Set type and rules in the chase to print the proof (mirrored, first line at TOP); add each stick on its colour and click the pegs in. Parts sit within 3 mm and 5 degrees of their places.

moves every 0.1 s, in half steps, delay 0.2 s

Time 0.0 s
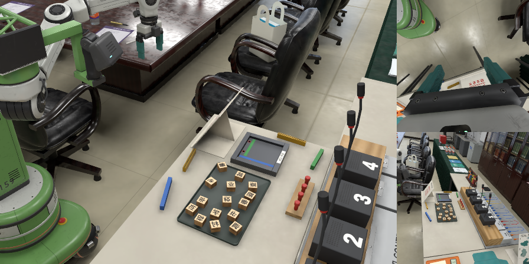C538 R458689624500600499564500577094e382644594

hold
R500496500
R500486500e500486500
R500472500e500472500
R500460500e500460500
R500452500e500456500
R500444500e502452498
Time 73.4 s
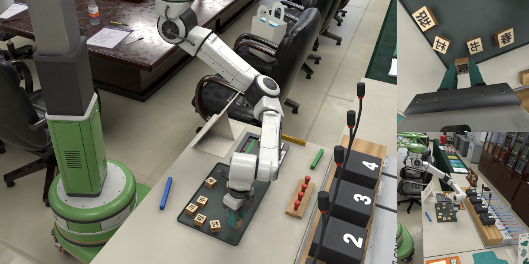C538 R540748461500600500569500572029e565677542

R540496627502544500500e540488623
R541500629502546500500e532484626
R542500627502546502500e523480628
R542500627502546502500e515474629
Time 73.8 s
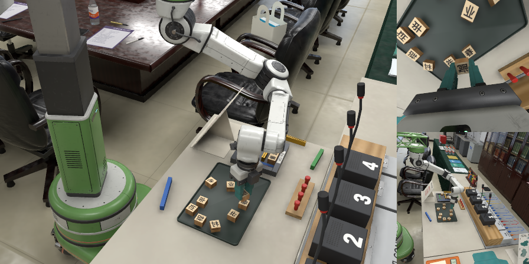C538 R547743485500600499587500549029e573674567

R542500627502546500500e505468629
R540500627502546500500e497462628
R540500627500546500500e487458627
R540500625500544500500e478458625
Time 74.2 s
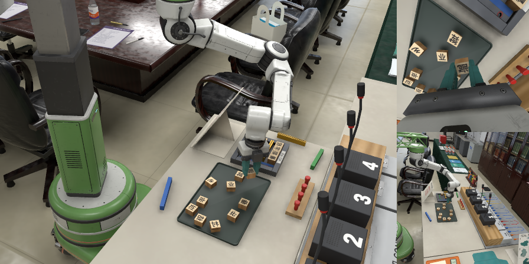C538 R557743515500600500599500513029e574668594

R540500625502544500500e470454616
R540500625502546502500e462448612
R540502621500544502500e457448603
R537508611500540500500e456454589
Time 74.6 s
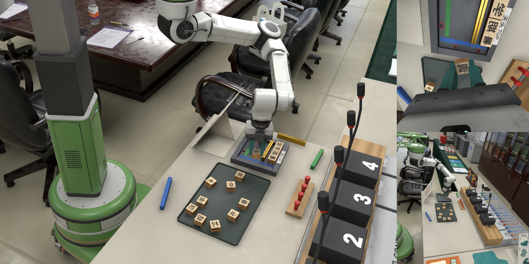C538 R566743542500600500598500479029e568658620

R527518580500530500500
R515526545500518500500
R507524518
R502516506
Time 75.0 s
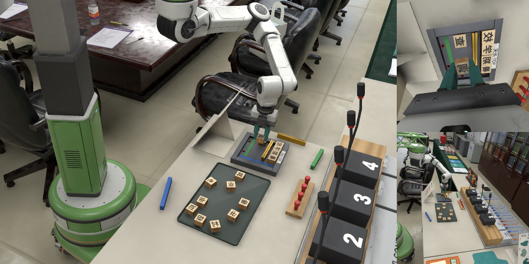C538 R571746559500600500591500459029e560652633

R500510500
R500506498
hold
R500502500
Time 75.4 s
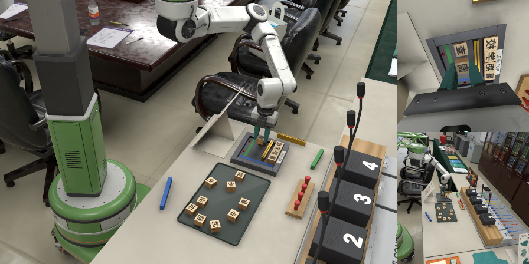C538 R571749560500600500591500458029e560654633

hold
hold
hold
R500510500500502500500
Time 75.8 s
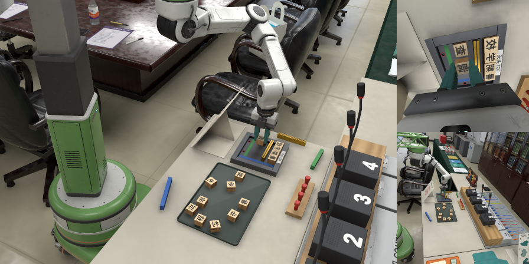C538 R571750560500600500591500458029e560654633

R500520500
R500526500
R500526500
R502522500
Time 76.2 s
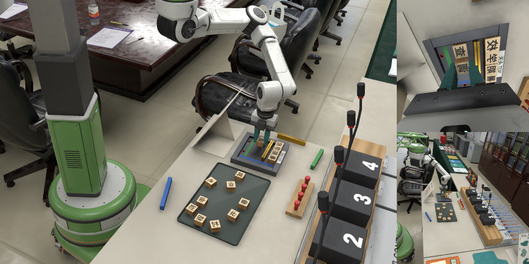C538 R572753560500600500590500457029e560657633

R502514502
hold
R500502502
hold
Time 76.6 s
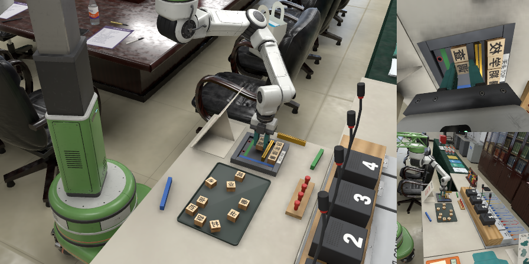C538 R572757560500600500590500457029e559659632

hold
R500502502500500500510
R500502502500500500504
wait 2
R500500500
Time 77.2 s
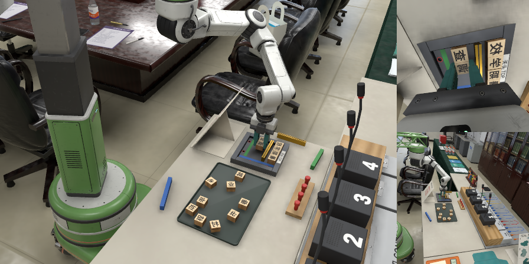C538 R572757560500600500590500457030e559659632

hold
hold
R500472500
R496446494500496500500
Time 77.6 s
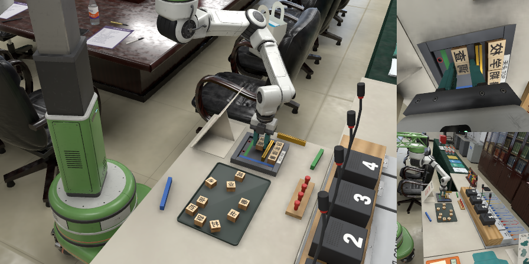C538 R572757561500600500590500457033e559659632

R480434463500476500500e517474485
R463440425502454500506
R451460398502438500500
R444486386500430500500
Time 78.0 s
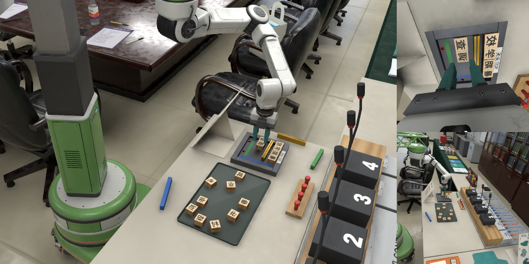C538 R568745553500600500596500473033e563655629

R440498378500424500500e535568392
R438500376500422500500
R438500378500422500500
R440500378500424500500
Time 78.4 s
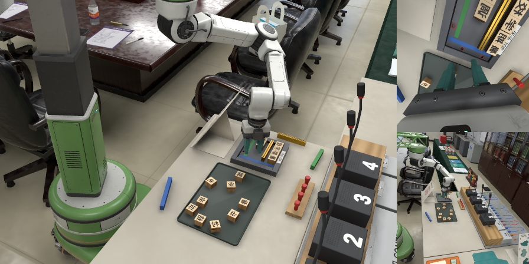C538 R556743527500600500597500526039e570669607

R440500378500424498500e497562369
R440500378500422498500e487554369
R440500378498422498500e475548370
R440500378498424500500e467540371
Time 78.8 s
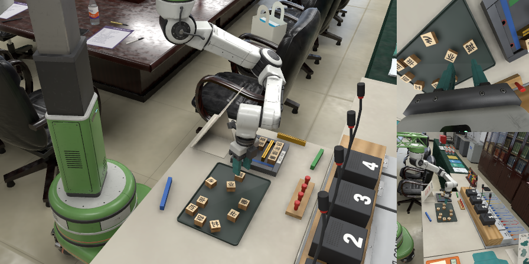C538 R544743501500600501568500574039e570682579

R440500378498424500500e458534373
R442500378498424500500e452526376
R444504382498426498500e446516384
R449510392498432498500e445510398
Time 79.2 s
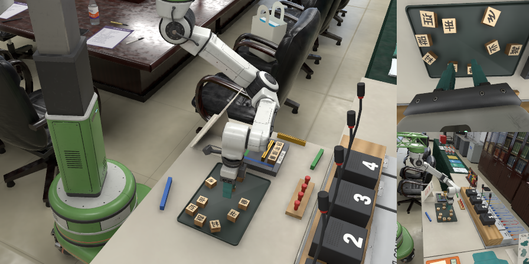C538 R531743475499600501518499598039e561690552

R465522423498452500500e456510433
R481532459498474500500e472512468
R495528484496490500500
R500516494
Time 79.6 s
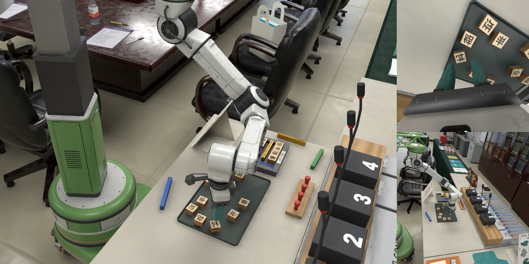C538 R523748459499600501482499598039e552692536

R502506498498500500500
R502502500
hold
R500500500
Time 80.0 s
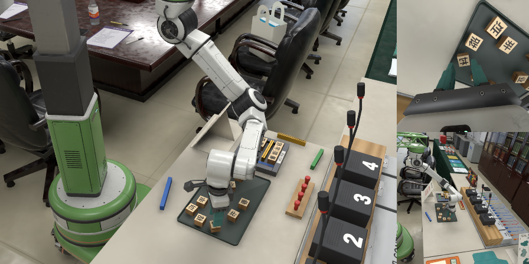C538 R523750458500600500481500598039e551693536

hold
R500500500
R500502500
R500516502
R498528504
R500534504
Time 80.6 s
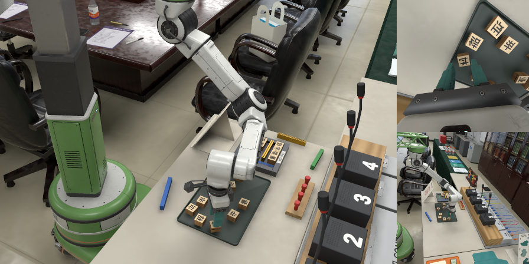C538 R523752458500600500481500598039e551694537

R500532500
R500524500
R500514500
hold
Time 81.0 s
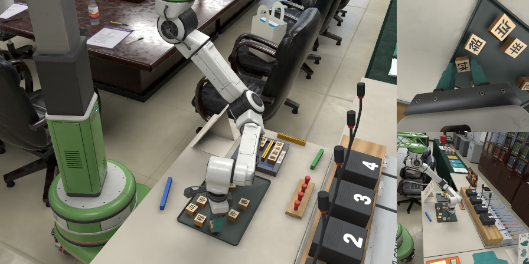C538 R523758459500600500481500598039e549696537

R500500500
R500500500500500500484
hold
hold
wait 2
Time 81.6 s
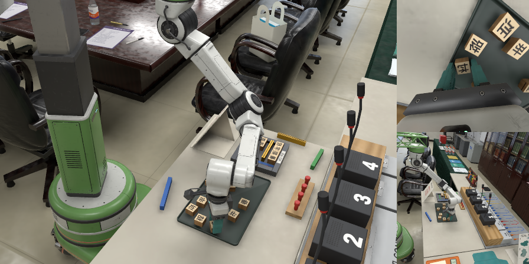C538 R523759459500600500481500598036e549697538

hold
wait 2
R500474500500500500490e510486497
R502448504500502500500e518478497
R512428525500516500500e533474516
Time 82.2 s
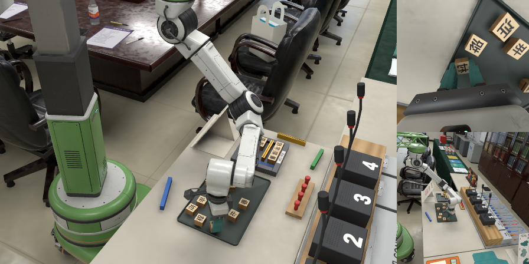C538 R523759459499600500481500598029e549696537

R524426554500536500500e545474541
R542448585502556500500e555478574
R553478606502572500500e555482600
R556496618502578500500e552480616
